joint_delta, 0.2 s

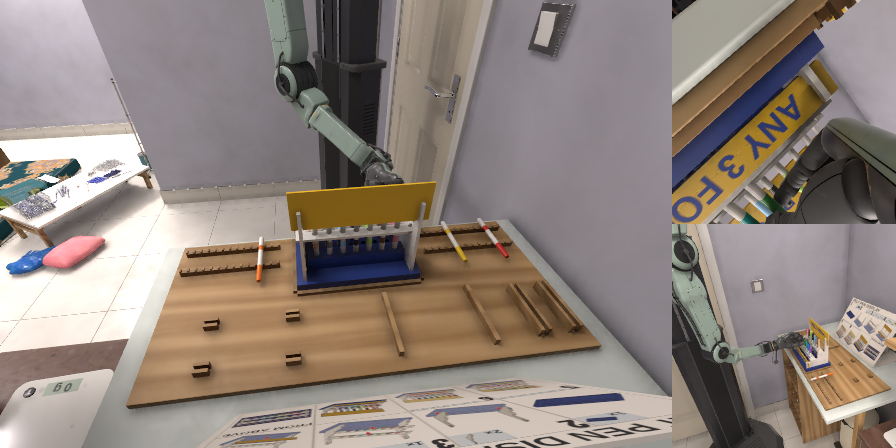R joints -108 -1 67 -120 -67 29, 163 488 135, 93 24 26, -27 96 8, 1, tips 19 42 149, 21 71 151, 8 54 78, -13 50 70. Torso joints 788. Base. Camera 453 913 489, -39 -68 -62, -86 51 -1

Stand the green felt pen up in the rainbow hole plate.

R500500501501501499503t500497500i500502500m500500501r500500501 B500500500
